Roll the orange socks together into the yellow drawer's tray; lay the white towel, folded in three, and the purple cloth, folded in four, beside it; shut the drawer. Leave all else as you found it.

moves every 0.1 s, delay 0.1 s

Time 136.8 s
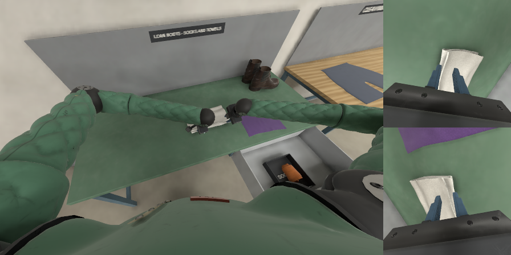C554 R553669386488593535529536412029e667585307 L505669370488593534470464588028e388593348 E492554

R486492499485499495500 L508492506486500494500
hold
R500496496
L500497498
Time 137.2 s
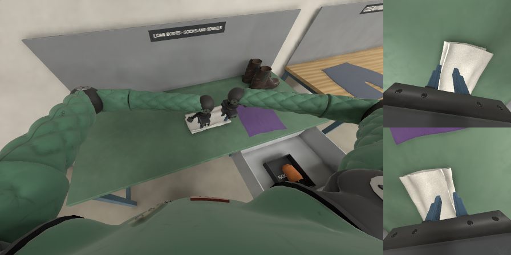C555 R549667385494598516532517407029e661585316 L509666370494598516469483593028e389593346 E492554

hold
hold
R498500501 L498500502
R498500500
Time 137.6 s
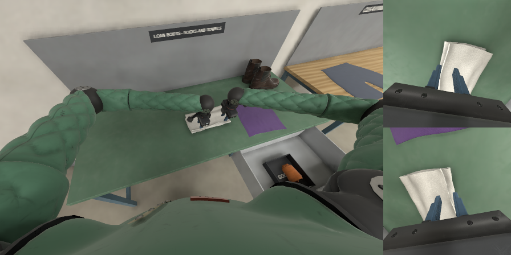C555 R549666386494598516532517407029e660585317 L509666371494598517469482593028e388593347 E492554

L499498500
hold
hold
R499500500500500500527 L499501499500500500528
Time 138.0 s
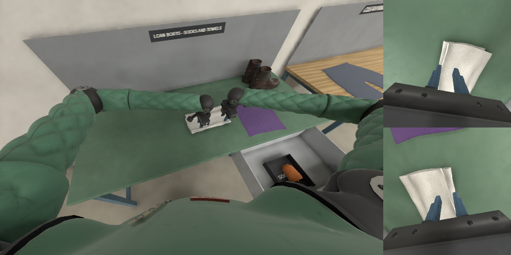C555 R549667385494598516532517407029e660585317 L509666372494598517469482593028e388593347 E492554

R499510502 L498511501
R499522504 L497522503
R499526504 L497526503
R499524503e492509507 L497525503
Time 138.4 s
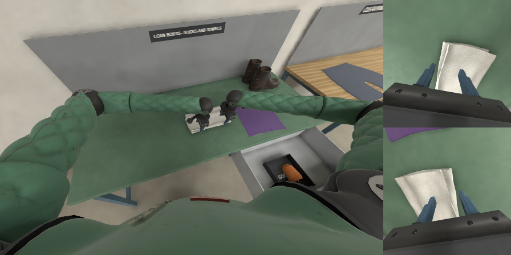C555 R549673387494599516532517407056e659587318 L508673373494598516468483593056e388595346 E492554

R499521502 L498521502e504510498
R499516501 L498516500e504507499
R499508499 L499508500
L499503499
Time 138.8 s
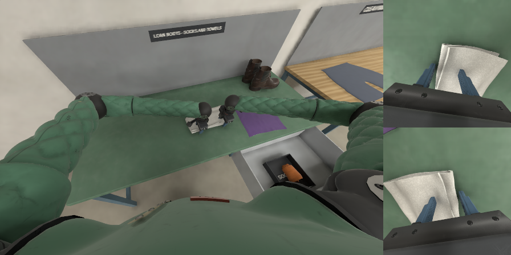C555 R548681388494599516532517407055e657590319 L508681374494598516469483593056e389599345 E492554

hold
R499502499
R499502499500501500460 L499501499500500500460
R499502499500501500460 L499501499500500500460
